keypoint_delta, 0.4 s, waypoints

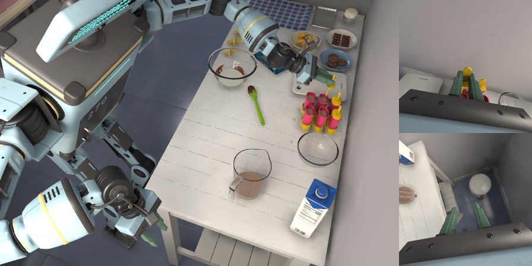R -114 857 330, 39 90 -18, -45 1 -89, 36. L 467 869 904, 91 34 -24, -26 1 -96, 14. Base. Camera 1057, -1 79 61, 100 1 0

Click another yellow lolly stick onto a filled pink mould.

R500500500 L497543500504500515496500488 B500500500
